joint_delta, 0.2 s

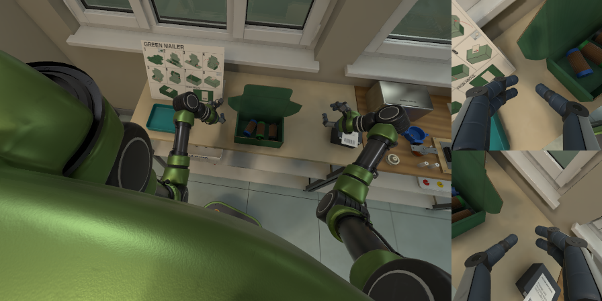R joints 10 24 82 41 -107 1, 697 -178 233, 66 48 -57, 75 -40 53, 28, tips 0 -23 146, 12 22 147, -12 22 147. L joints 20 -5 111 40 -96 35, 537 278 162, 70 1 -71, -34 -88 -34, 28, tips 0 23 145, 12 -22 147, -12 -22 146. Torso joints 678. Base. Camera 86 25 909, 35 17 -92, 43 -90 0

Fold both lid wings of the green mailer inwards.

R449543420497498489500t500500500i500500500m500499500 L501567462519442416499t500500501i500500499m500500501 B500500500
